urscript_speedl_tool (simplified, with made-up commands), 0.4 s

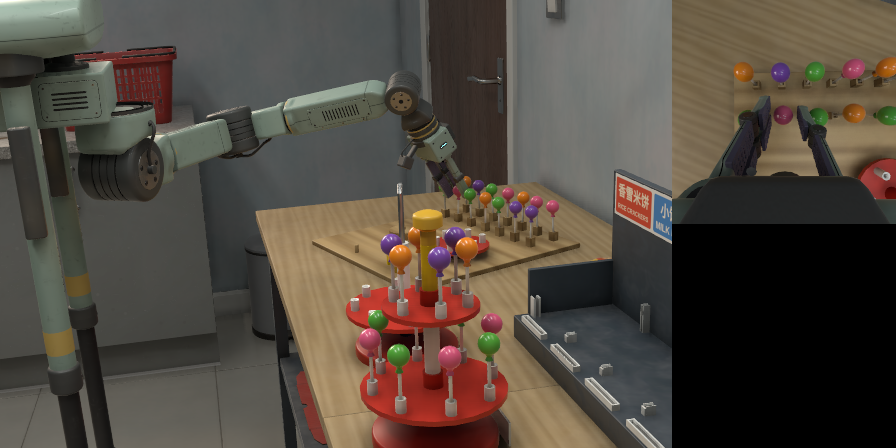R 226 459 1796, 44 87 23, 47 0 -88, 34. Base. Camera 544, -2 28 96, 100 6 0

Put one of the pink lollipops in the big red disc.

speedl(in_tool([0.000, 0.000, 0.000, 0.00, 0.00, 0.00]), a=5)
rq_move(215)
set_base([0.000, 0.000, 0.000])
